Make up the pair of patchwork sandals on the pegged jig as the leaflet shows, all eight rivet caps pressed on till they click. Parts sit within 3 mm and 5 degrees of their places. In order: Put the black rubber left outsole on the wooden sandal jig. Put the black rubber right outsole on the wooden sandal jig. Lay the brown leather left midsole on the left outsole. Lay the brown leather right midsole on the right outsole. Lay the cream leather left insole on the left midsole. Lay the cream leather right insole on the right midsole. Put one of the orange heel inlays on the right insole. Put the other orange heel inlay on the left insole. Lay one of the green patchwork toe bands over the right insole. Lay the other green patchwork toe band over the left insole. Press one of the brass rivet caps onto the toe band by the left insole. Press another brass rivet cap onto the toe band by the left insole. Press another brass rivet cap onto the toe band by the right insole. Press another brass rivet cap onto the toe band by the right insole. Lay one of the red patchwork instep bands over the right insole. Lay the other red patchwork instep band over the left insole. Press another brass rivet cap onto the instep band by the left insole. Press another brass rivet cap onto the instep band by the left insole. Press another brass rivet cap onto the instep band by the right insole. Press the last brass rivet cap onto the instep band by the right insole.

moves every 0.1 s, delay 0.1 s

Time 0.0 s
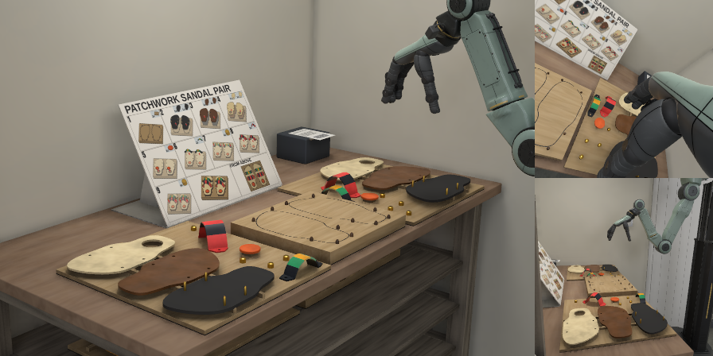C516 R582589719500600500438500578115t519487648i527625649m505626650r484626645e640601662

hold
B500500502
B500500507
B501500514
B502500521
B502500528
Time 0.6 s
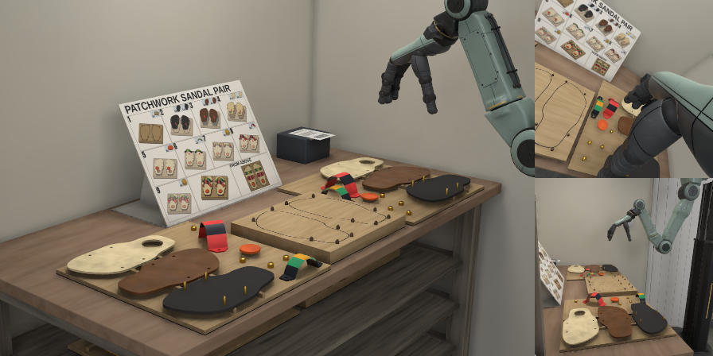C516 R579589716500600500435500576115t519487648i527625649m505626650r484626645e639601661

R499500499 B502500534
B503500540
B503500545
B504500550
B504500554
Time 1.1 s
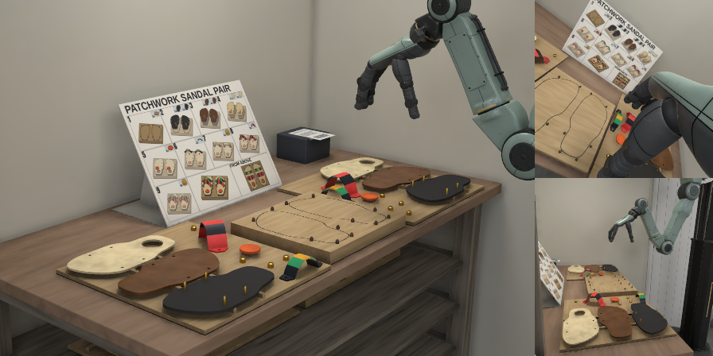C516 R564589701500600500425500566115t519487648i527625649m505626650r484626645e632601656

R499500500 B504500558
B504500561
R500500499 B505500563
B505500565
B505500567
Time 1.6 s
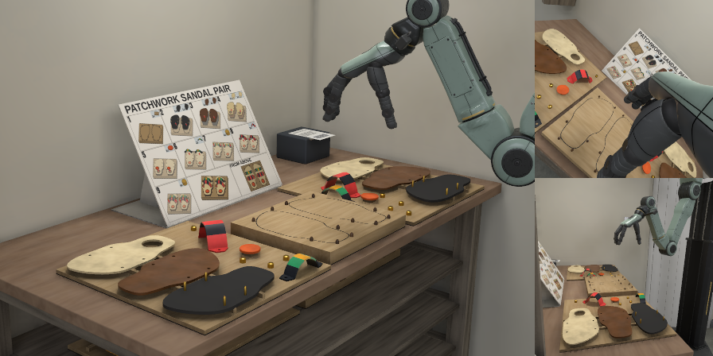C516 R547589674500600500411500546115t519487648i527625649m505626650r484626645e623601646

B504500567
B504500566
B505500565
B505500563
B504500561
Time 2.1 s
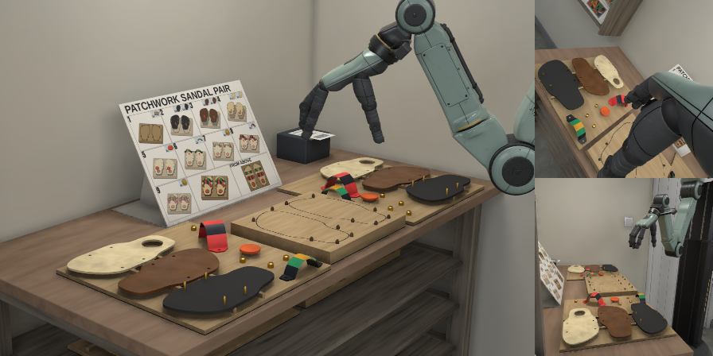C516 R535589640500600500403500522115t519487648i527625649m505626650r484626645e616601633

B504500558
B504500554
B504500549
B503500544
R500500501 B503500539
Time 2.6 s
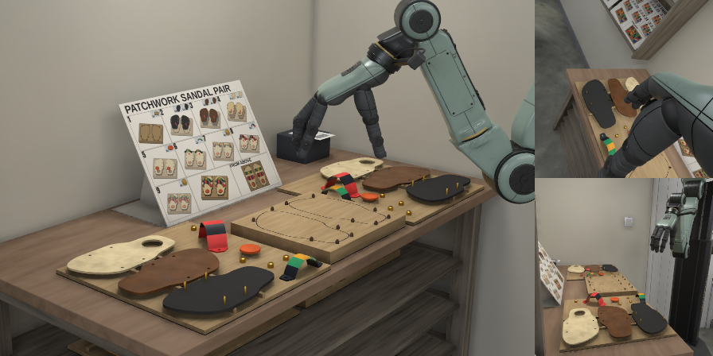C516 R532589611500600500400500501115t519487648i527625649m505626650r484626645e613601621

B503500533
B502500527
R500500501 B501500521
B501500514
R500500501 B501500506
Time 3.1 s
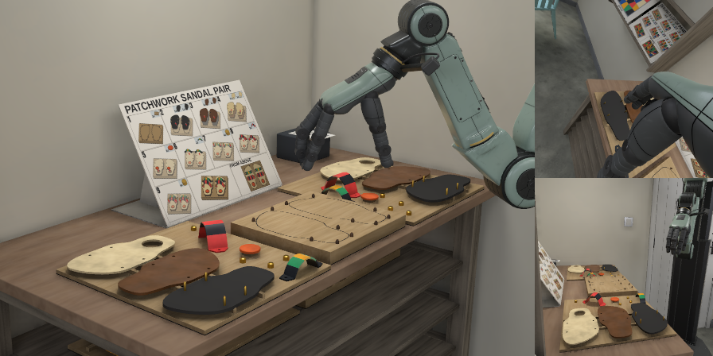C516 R533589597500600500400500490115t519487648i527625649m505626650r484626645e613601614

B505500498
B515500490
B528500482
B540499475
R495502500 B547499471
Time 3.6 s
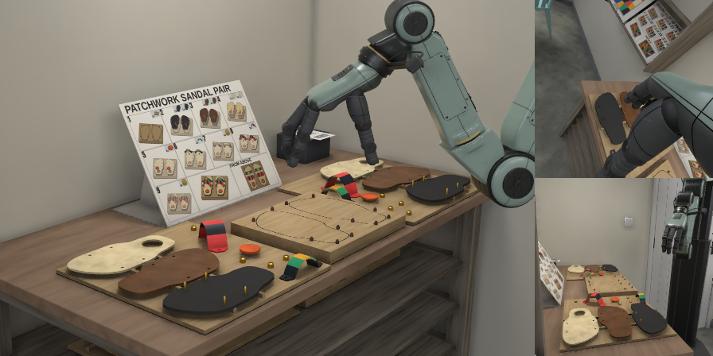C516 R525588601499600500400499494115t519487648i527625649m505626650r484626645e606601615

R497501501 B549499471
B545499472
B537499476
B526500484
B513500493
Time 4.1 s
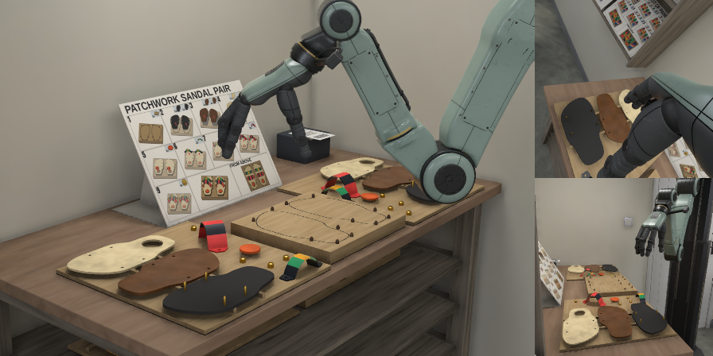C516 R498589615500600500400500504115t519487648i527625649m505626650r484626645e581601621

hold
hold
R502499499
hold
hold
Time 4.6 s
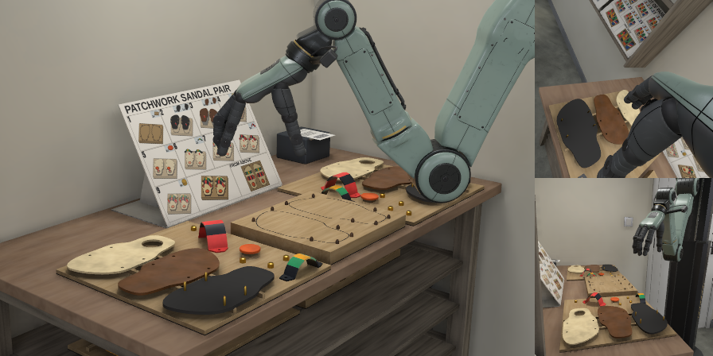C516 R497588616500600500400500505115t519487648i527625649m505626650r484626645e577601621

hold
hold
hold
hold
Ri501500500m501500500r500482501
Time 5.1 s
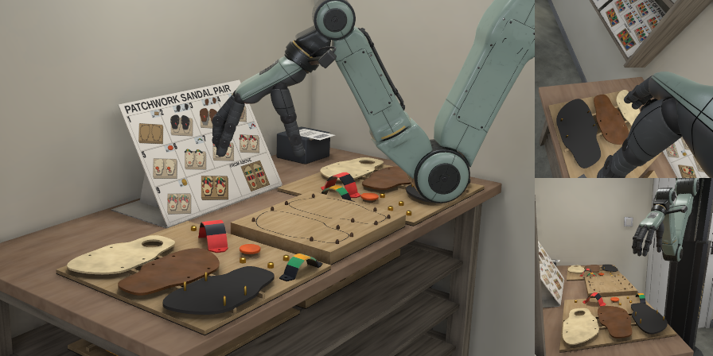C516 R497589616500600500400500505115t519487648i527625649m505626650r484626645e578601621

Ri503500500m502500500r500449490
Rm503500500r502426457
Rr503443438
Rr503475447
Rr501497474
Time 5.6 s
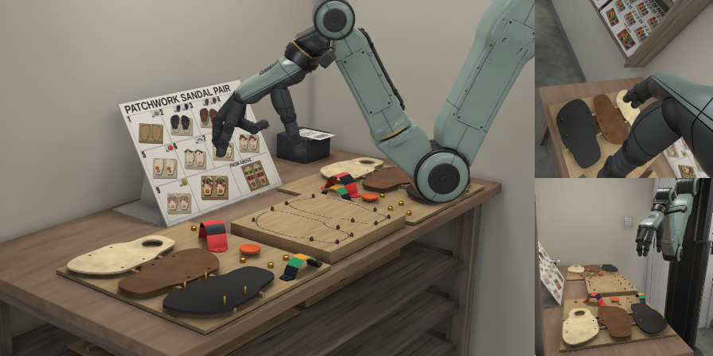C516 R497589616500600500400500505115t519487647i530625649m508626650r486548595e578601621

Rr500501492
hold
R500496500e500496500
R500489500e500489500
R500482500e499482500
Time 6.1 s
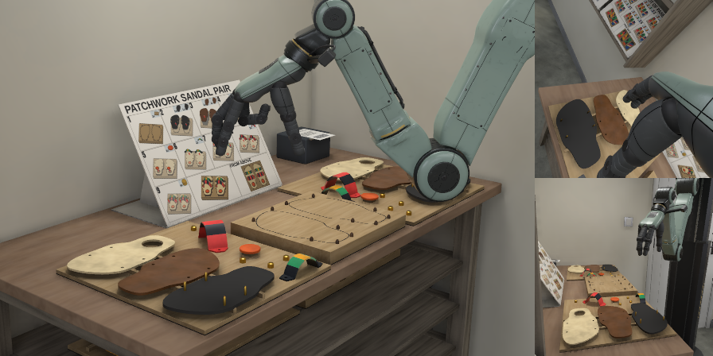C516 R496587616500600500400500505115t519487647i530625649m508626650r486549580e577600621

R500476500e497479500
R500474500e495478500
R500478500e498479500
R500480500e501480500
R500481500e502480500
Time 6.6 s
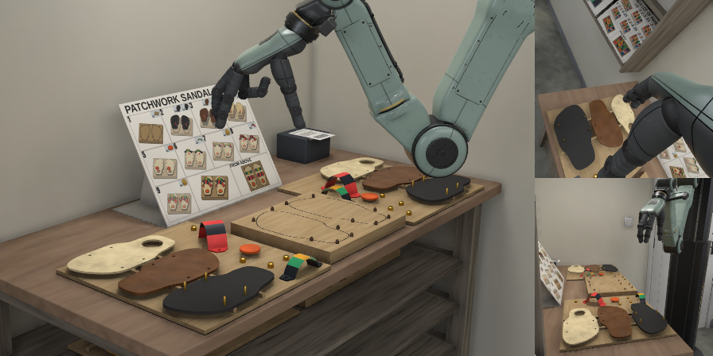C516 R496575616500600500400500505115t519487647i530625649m508626650r486549580e576589621

R501485500e505482500
R501493500e506489500
hold
hold
R499499500
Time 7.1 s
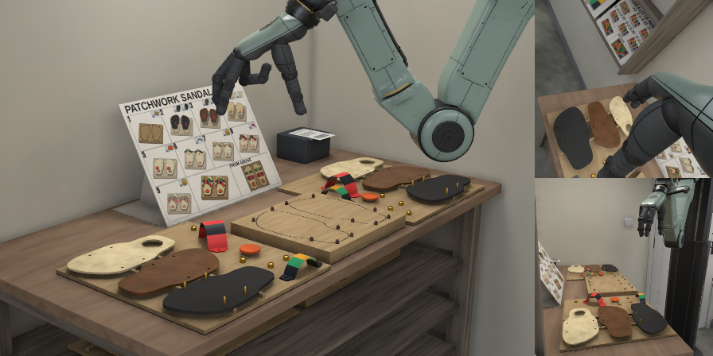C516 R497570616500600500400500505115t519487647i530625649m508626650r486549580e578581621

hold
hold
R498502499500502500500
R495505498500504500500
R492510496500508500500
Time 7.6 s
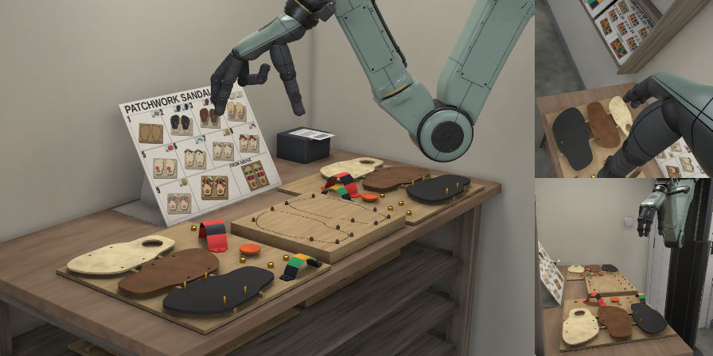C516 R496570615500600500400500507115t519487647i530625649m508626650r486549580e578581621

R490515493500512500500
R488518491500515500500
R486520491500517500500
R485521491500517501500
R485521490501517501500
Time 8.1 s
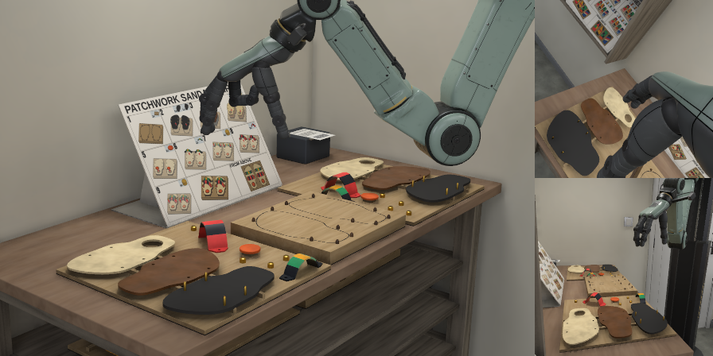C516 R489580611501600500406501533115t519487647i530625649m508626650r486549580e579582617

R485524490501517500500
R485528490500517501500
R488532492500515501500
R491534494500512500500
R494533496500507501500
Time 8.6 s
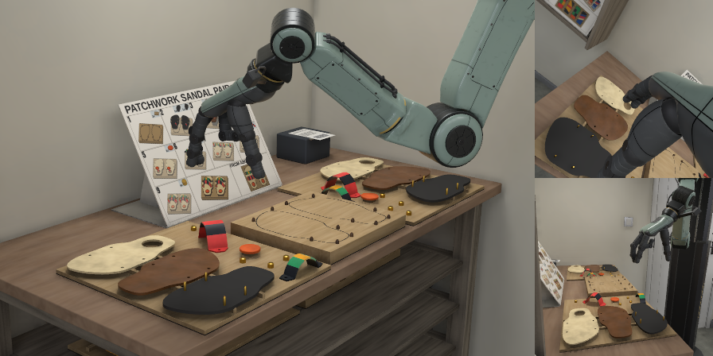C516 R481595607501600500420500560115t519487647i530625649m508626650r486549580e579581613

R497531498500503501500
R499530499
R500529500
R501529500
R500529500
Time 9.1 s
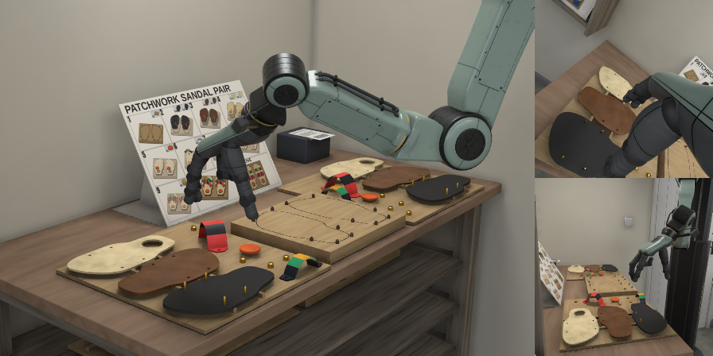C516 R480613606501600500423500564115t519487647i530625649m508626650r486549580e583583613

R500529500
R501529500
R501529500
R500529500
R500529500
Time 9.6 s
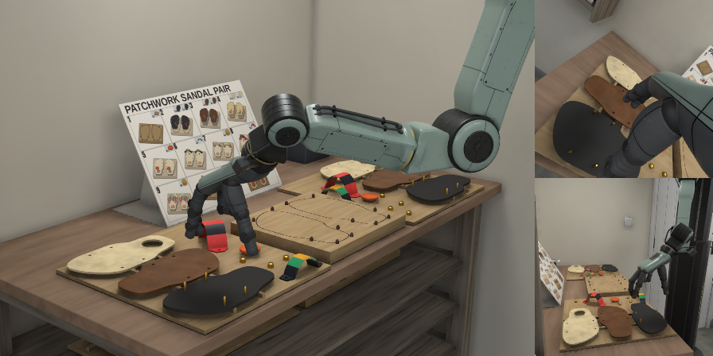C516 R480629606500600500423500564115t519487647i530625649m508626650r486549580e587584614

R500528500
R500524500
R500518500
R501510501
R501503501500501500500
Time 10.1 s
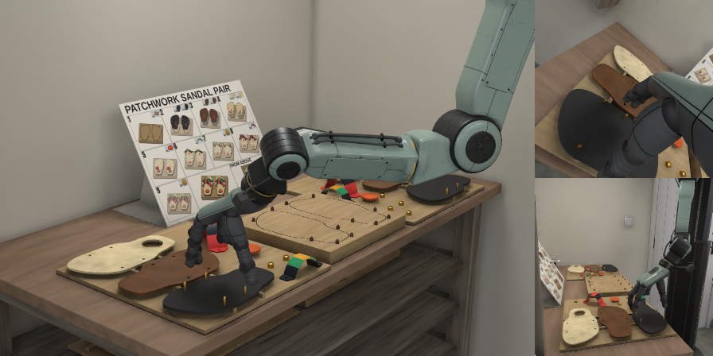C516 R480642606500600500423500564115t519487647i530625649m508626650r486549580e588585615

R500500500
hold
R500501500
R500505500
R500511500500500501500
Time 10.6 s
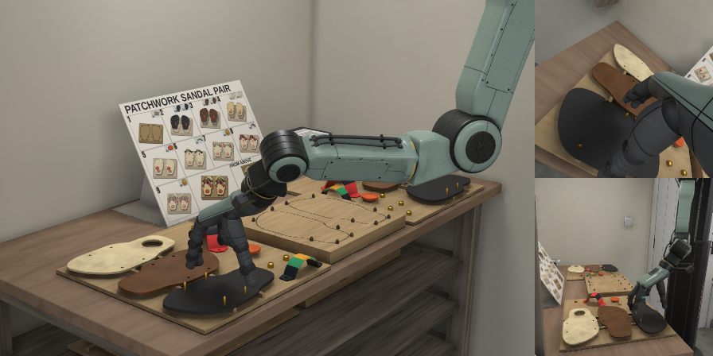C516 R480643606500600500424500565115t519487647i530625649m508626650r486549580e588585615

R502513498
R505511496
R507506494
R509502493
R507500495
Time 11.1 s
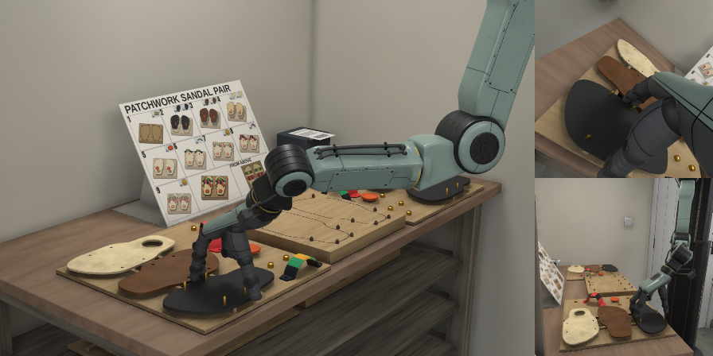C516 R482648604499600500424499565115t519487647i530625649m508628649r486549580e589585615

hold
R499501502m500496501
R498501504
R497500505
R497499506m500500499
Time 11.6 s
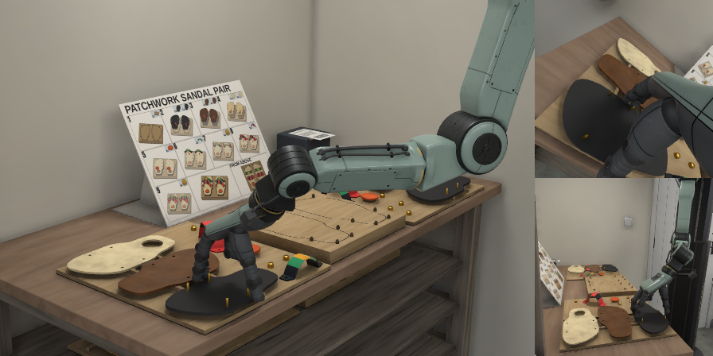C516 R483649604500600500424500565115t519487647i530625649m508625650r486549580e591585615

Rm500501499
hold
Rm500501500
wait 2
R500503502
R499507503
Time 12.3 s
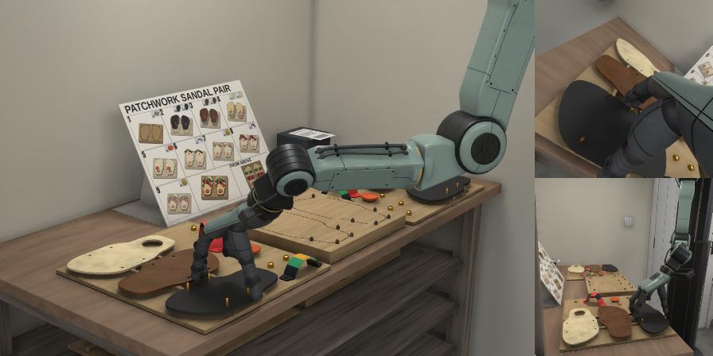C516 R482648605500600500424500565115t519487647i530625649m508626650r486549580e590585615

R499509503
R499509501
R500507500
Ri501499500
hold
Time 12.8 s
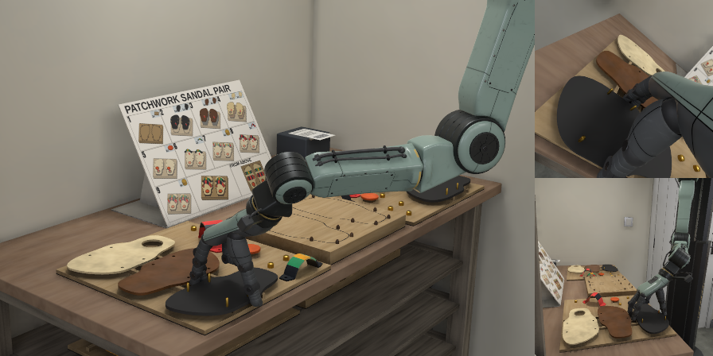C516 R482652606500600500424500565115t519486647i530626649m508626650r486549580e590585615

Ri500496501m500498500
Rm500495500
Rm500494500
Rt500503501i500495501m500499500
Rt500510503i500492502m500497501r500500498
Rt500517504i500490502m500494501r500500496
Rt500519504i500489503m500491501
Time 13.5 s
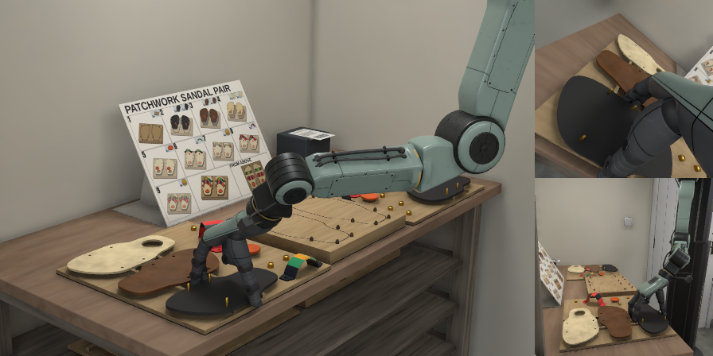C516 R482653606500600500424500565115t519487648i531623649m508623650r486549579e590585615

Rt500519504i499488503m500491501r500500496
Rt500518503i499487502m500490500r500500497
Rr500500497
Rr500501497
hold
R500495500t501515502i500490501m499491500r500501497
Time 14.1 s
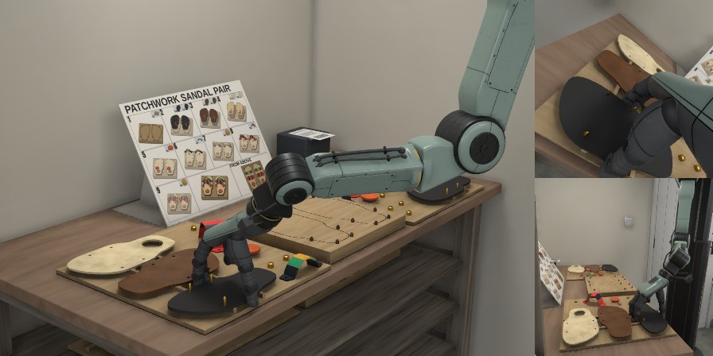C516 R482653606500600500424499565103t519495649i530617650m508617650r486549572e590585615

R500487501
R502479505500503500500t501514502i500490501r500501497
R505474511500507500500
R508479519500511500500t500515501m500494500r500501498
R511488527500515499500
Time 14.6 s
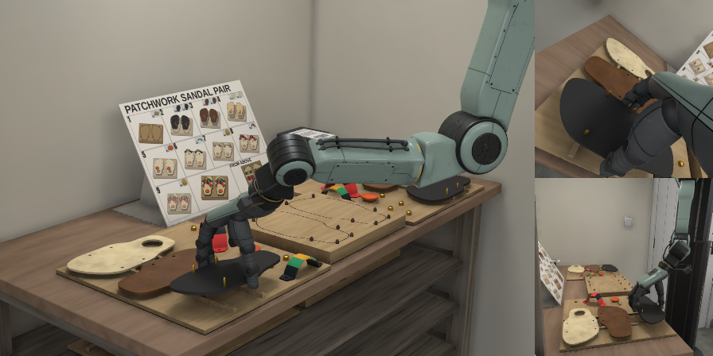C516 R483643610499600500429499570097t520498650i530614650m508614650r486551569e591585616

R513495531500517499500
R513497532500518499500i500490501m500493501r500501499
R514498532500518499500
R514498532500518499500
R514498532500518499500
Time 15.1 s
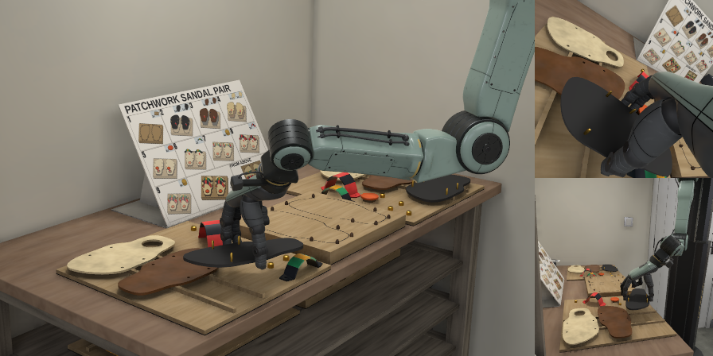C516 R491641627500600499456501590093t519500650i531612651m509612651r486552567e593586618

R514498531501518499500
R514498531501518499500
R513498531501518499500
R513498532501518499500
R514498532500518499500
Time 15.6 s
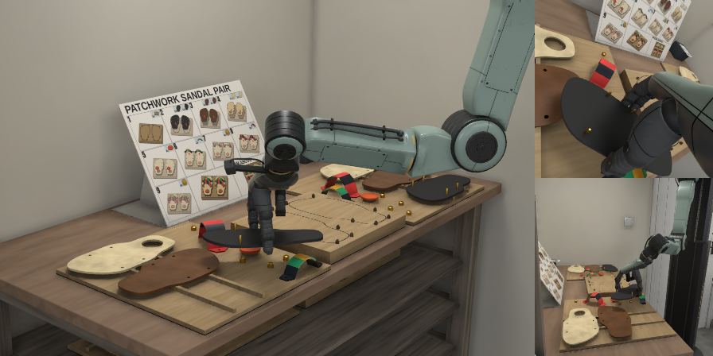C516 R500640644501600499489501599092t519500650i531612651m509612651r486552567e593586621

R514498531500518498500
R514498531501518498500
R513498531501517499500t501513501i500492500m499494499
R513498531501517499500
R514498531501518499500
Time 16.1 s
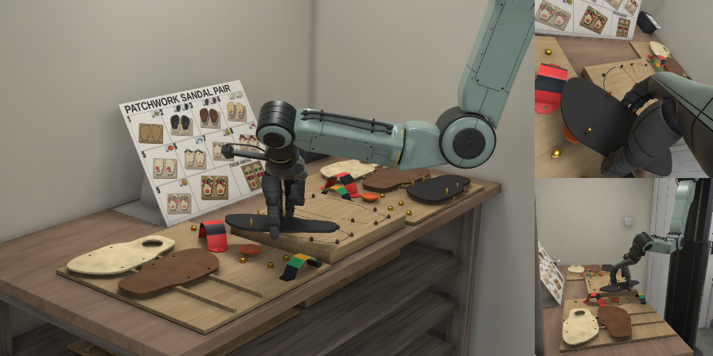C516 R508639661502600498524502597092t519500650i531611650m508611650r486552567e590585625

R514498532501518498500
R513497532501518498500
R513497531501517499500t501514500i500492500m500494500
R513499529501516499500
R512500525501515499500
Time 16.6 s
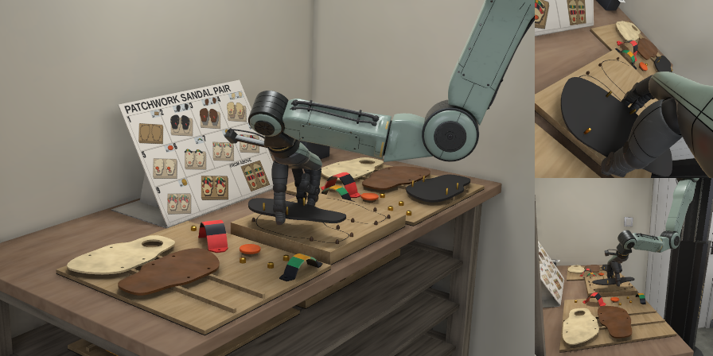C516 R516639679504600497555500583091t519501649i531611650m508611650r486552567e585584630

R508505517501510499500
R503511508500505499500
R501509502
R500502501501500500500
hold
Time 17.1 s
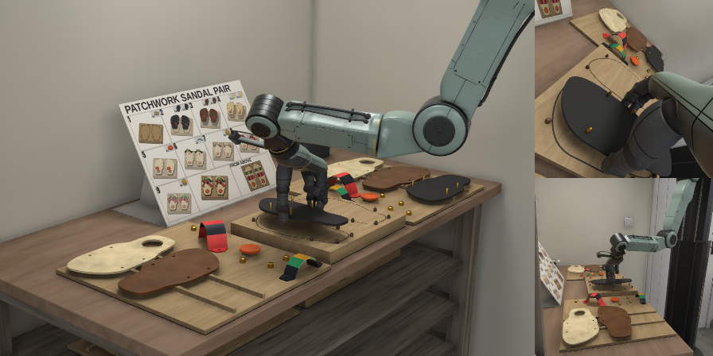C516 R519642685505600497566499575090t520501649i531611650m508610650r486552567e581582634

hold
R500505499502500500500
R499510499504499499500
R499511499503499499500
R499510500
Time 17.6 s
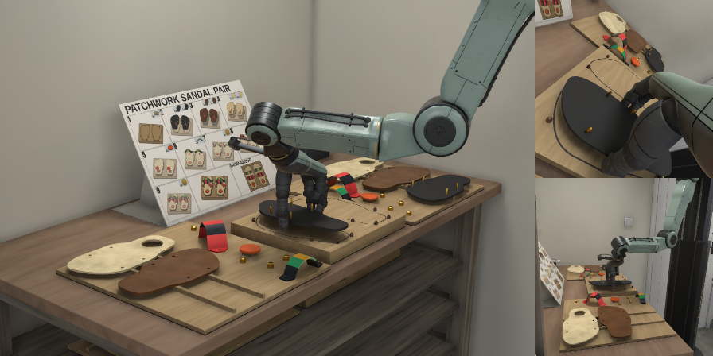C516 R519645685506600501565496576090t520501649i531610650m509610650r486552567e581582633

R501506500
R501502500t500510501i500494501m499496500
Rt500503500i500498500m500499500
R500501500t499500500i500501500m500501500
Rt500499500
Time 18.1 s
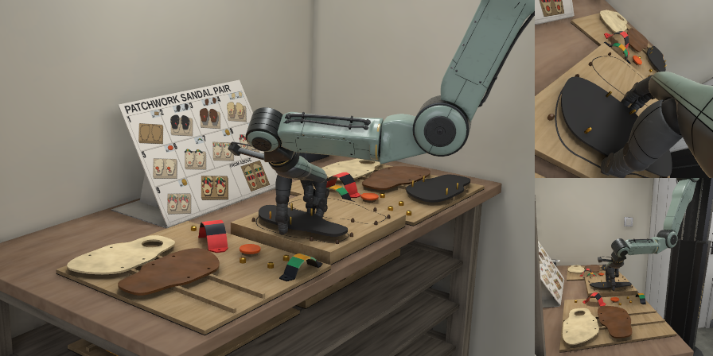C516 R519647685505600501565496576092t520500649i531611650m508611650r486552567e581582633

Rm500501500
Rt500499500i500500501
Rt500498500i500502500m500502500
Rt500493500i500507500m500507500r500498504
Rt500489499i500510500m500511500r500497507
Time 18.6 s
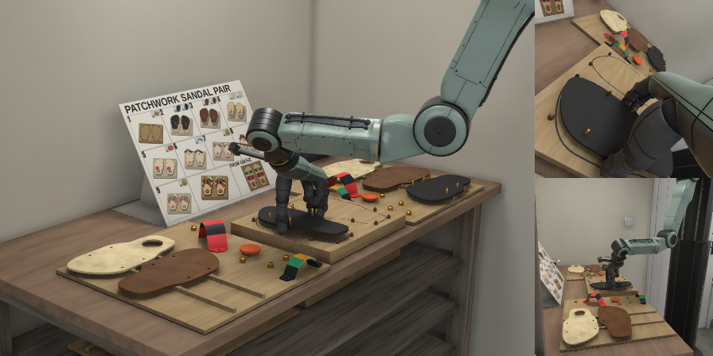C516 R519647685505600501565496576098t520497649i531615650m509615650r486552567e581582633

Rt500488497i500512498m499512499r500497509
Rt500490496i500505499m499506499r500498507
Rt500495498m500502500r500500505
Rt500500501i500499501r500500503
Rt500504502r500500502
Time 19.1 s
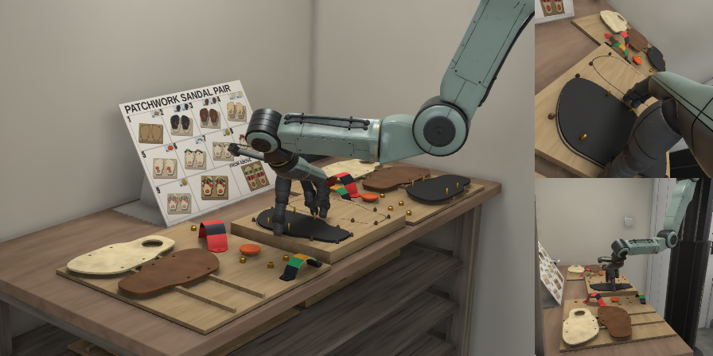C516 R519647685505600501565496576115t519483646i531626649m508626650r486548578e581582633

hold
Rt500502501r500500501
hold
hold
Rt500505501i500495501m500496500
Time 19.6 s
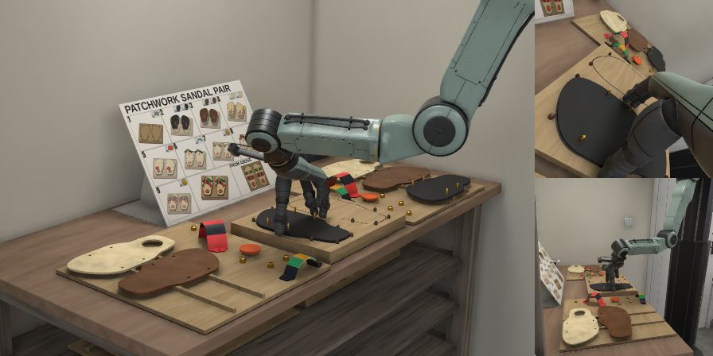C516 R519647685505600501565496576115t519487647i531626649m508626650r486548580e581582633

Rt500506502i500496501m500498500
Rt500511503i500495502m500496501r500500498
R498500500500499500500r500500496
R498500501500498500500t500508502m500498500r500500497
Rt500502500i499500500m500501499r501500500
Rt501496499i500503499m500503499r500500503
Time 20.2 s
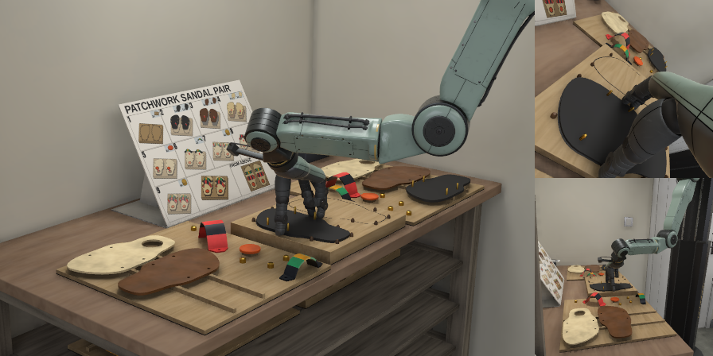C516 R518647685505600501564496577110t519492649i531621651m508622651r486548577e581582633

Rt501495499i500504499
Rt501495499i501504499
Ri500503499m500501500
R500500499t500499500i500501500
hold
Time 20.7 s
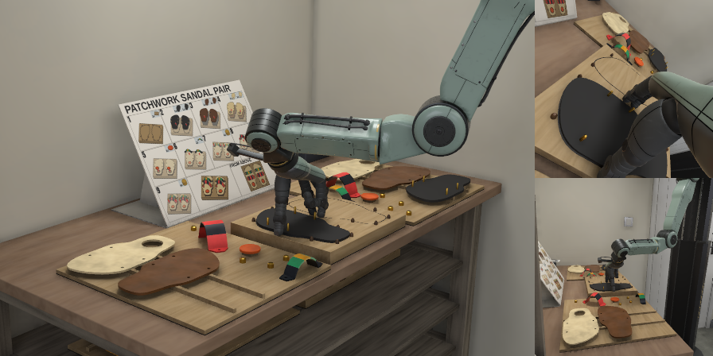C516 R518647686505600501564496577115t520486647i531625649m508625650r486548579e581582633

hold
hold
Rt500504501i500499500m500498500
Ri500497500m500499500
Rt500509502m500497500
Rt500510502i500499500m500496500r500500497
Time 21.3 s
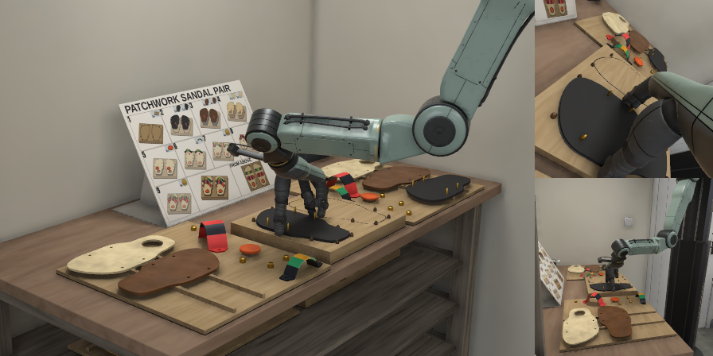C516 R518647685505600502564495577114t520490648i530622650m508624650r486548579e581582633

Rm500497501r500500496
R499501500500499500500i500501500m500497501
R499501501500498500500r500500497
R499501501500498500500t500504501i501502500m500501500r500500499
Rt500498500i501504499m500503500r500500503
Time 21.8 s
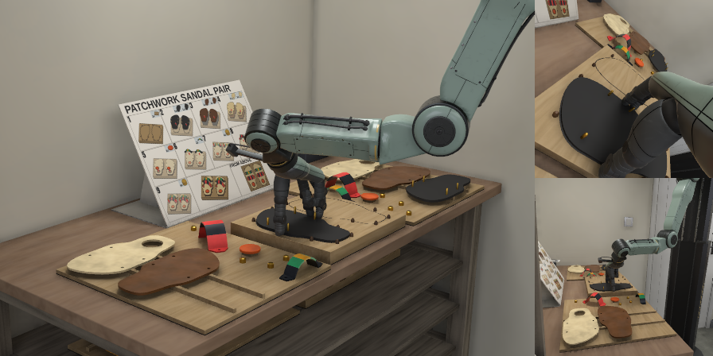C516 R518647685505600502563495578108t519494649i530620651m508621650r486549575e581582633

Rt500493498i501505498m500504499r500500505
Rt500493498
Rt500494498i500503499
Rm500501500
Rt500499500
